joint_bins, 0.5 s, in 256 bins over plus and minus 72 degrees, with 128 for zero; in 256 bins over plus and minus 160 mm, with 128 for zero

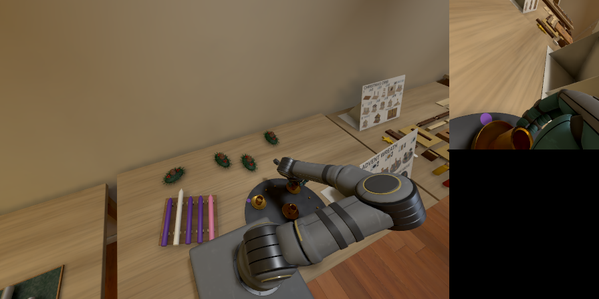R joints 104 56 60 126 66 -64 -54, 278 -335 62, 0 1 -100, -10 -100 -1, 38, tips 13 14 104, 17 64 105, 3 64 105. Torso joints 595. Base. Head -22 48. Camera 12 128 766, 62 -25 -74, -37 -93 0

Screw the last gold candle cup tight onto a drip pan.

136 126 127 131 116 145 114 31 129 149 122 128 115 125 129 120 127 129 128 128 128 128 128
